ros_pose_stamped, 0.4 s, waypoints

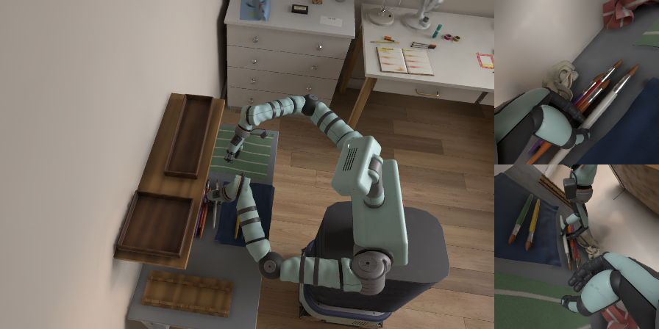R 631 -221 867, 4 5 -100, 59 81 7, 16, tips 13 25 104, 18 53 105, 4 54 106. L 678 -31 818, 0 0 -100, -100 0 0, 7, tips 13 -28 104, 18 -49 105, 3 -48 105. Base. Camera 523 629 2111, 3 -55 -83, -99 -12 4
right_pose: {position: {x: 0.6312, y: -0.2210, z: 0.8675}, orientation: {x: 0.310, y: 0.950, z: 0.032, w: 0.012}}
right_gripper: {position: 0.0159}
right_thumb: {thumb_x: 0.0129, thumb_y: 0.0249, thumb_z: 0.1042}
right_index: {index_x: 0.0177, index_y: 0.0532, index_z: 0.1053}
right_middle: {middle_x: 0.0039, middle_y: 0.0535, middle_z: 0.1056}
left_pose: {position: {x: 0.6782, y: -0.0308, z: 0.8178}, orientation: {x: -0.706, y: 0.708, z: -0.001, w: 0.001}}
left_gripper: {position: 0.0075}
left_thumb: {thumb_x: 0.0130, thumb_y: -0.0285, thumb_z: 0.1043}
left_index: {index_x: 0.0176, index_y: -0.0491, index_z: 0.1054}
left_middle: {middle_x: 0.0030, middle_y: -0.0480, middle_z: 0.1053}
base: {forward: 0.0000, left: 0.0000, turn_left: 0.000}

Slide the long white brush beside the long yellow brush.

right_pose: {position: {x: 0.6313, y: -0.2205, z: 0.8674}, orientation: {x: 0.316, y: 0.948, z: 0.031, w: 0.011}}
right_gripper: {position: 0.0162}
right_thumb: {thumb_x: 0.0130, thumb_y: 0.0250, thumb_z: 0.1042}
right_index: {index_x: 0.0177, index_y: 0.0529, index_z: 0.1052}
right_middle: {middle_x: 0.0039, middle_y: 0.0534, middle_z: 0.1056}
left_pose: {position: {x: 0.6548, y: -0.0236, z: 0.8267}, orientation: {x: -0.701, y: 0.714, z: 0.001, w: 0.001}}
left_gripper: {position: 0.0000}
left_thumb: {thumb_x: 0.0137, thumb_y: -0.0345, thumb_z: 0.1022}
left_index: {index_x: 0.0172, index_y: -0.0466, index_z: 0.1045}
left_middle: {middle_x: 0.0032, middle_y: -0.0455, middle_z: 0.1043}
base: {forward: -0.0005, left: 0.0002, turn_left: -0.001}
